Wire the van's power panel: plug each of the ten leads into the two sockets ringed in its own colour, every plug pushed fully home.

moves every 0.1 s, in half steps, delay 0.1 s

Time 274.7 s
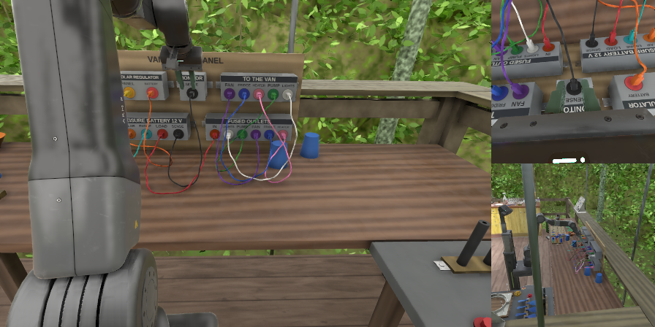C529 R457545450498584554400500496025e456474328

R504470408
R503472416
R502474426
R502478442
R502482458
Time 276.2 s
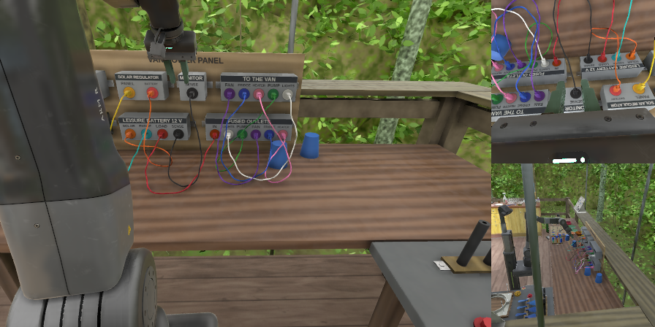C529 R458537427498585553400500496025e459469305

hold
hold
hold
hold
hold
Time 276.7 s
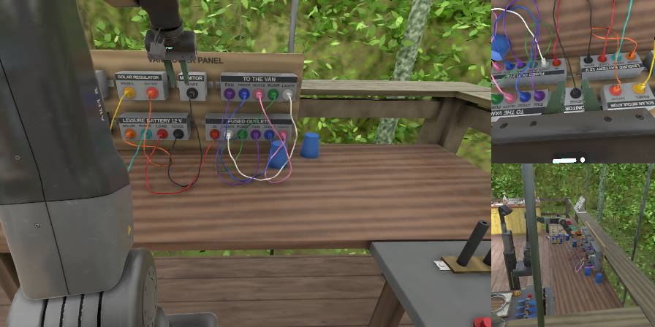C529 R458537427498585553400500496025e459469305

done
